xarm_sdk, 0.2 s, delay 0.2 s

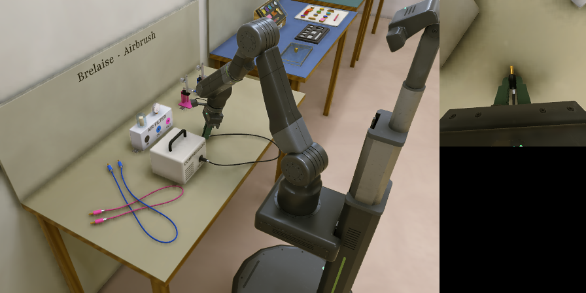R 526 -128 16, 20 20 -96, 70 -72 0, 12. Base. Camera -162 957 998, 38 -67 -63, -87 -50 1
arm.set_servo_cartesian([525.7, -127.8, 15.9, -179.9, -16.3, 44.3])
arm.set_gripper_position(95)
base.move(0.0, 0.0, 0.0)

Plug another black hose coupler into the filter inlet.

arm.set_servo_cartesian([534.9, -118.6, 42.9, -181.6, -16.4, 41.6])
arm.set_gripper_position(1)
base.move(0.1, 0.0, 0.0)
